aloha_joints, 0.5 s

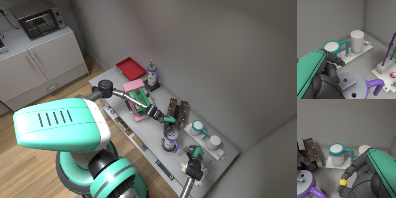R joints -14 59 20 123 72 -56 43, 446 -288 287, 12 60 -79, 98 -20 0, 4, tips 15 33 124, 17 58 125, 7 45 63, -10 43 56, -22 42 51. L joints 75 23 -86 98 52 -46 77, 471 -142 240, -16 -50 -85, -95 30 0, 62, tips 15 6 124, 14 -100 125, 6 -43 74, -10 -41 66, -21 -39 59. Torso joints 333. Base. Camera 33 -390 1265, 39 43 -81, 75 -66 1
[1.309, 0.400, -1.505, 1.703, 0.900, -0.805, 1.342, 0.65, 0.015, 0.006, 0.124, 0.014, -0.100, 0.125, 0.006, -0.043, 0.074, -0.010, -0.041, 0.066, -0.021, -0.039, 0.059, -0.242, 1.022, 0.352, 2.150, 1.265, -0.986, 0.743, 0.04, 0.015, 0.033, 0.124, 0.017, 0.058, 0.125, 0.007, 0.045, 0.063, -0.010, 0.043, 0.056, -0.022, 0.042, 0.051, 0.333, 0.000, 0.000, 0.000]

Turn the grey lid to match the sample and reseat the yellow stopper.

[1.255, 0.338, -1.485, 1.800, 0.550, -1.115, 1.837, 0.65, 0.015, 0.006, 0.124, 0.014, -0.100, 0.125, 0.006, -0.043, 0.074, -0.010, -0.041, 0.066, -0.021, -0.039, 0.059, -0.242, 1.022, 0.353, 2.150, 1.265, -0.987, 0.744, 0.00, 0.015, 0.040, 0.122, 0.018, 0.049, 0.122, 0.007, 0.045, 0.063, -0.010, 0.043, 0.055, -0.022, 0.042, 0.051, 0.333, 0.000, 0.000, 0.000]
